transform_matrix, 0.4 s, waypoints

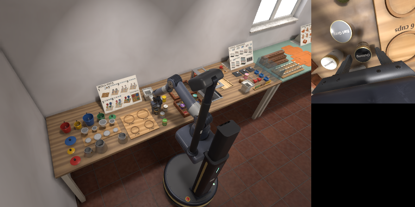R 570 134 63, 0 0 -100, -1 100 0, 73. Base. Camera -594 764 1510, 62 -33 -72, -46 -89 1
matrix: -1.000 -0.007 0.000 0.570 -0.007 1.000 -0.003 0.134 0.000 -0.003 -1.000 0.063; gripper: 0.073
base: 0.000 0.000 0.000

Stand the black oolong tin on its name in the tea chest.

matrix: -1.000 -0.007 0.002 0.570 -0.007 1.000 -0.003 0.134 -0.002 -0.003 -1.000 0.057
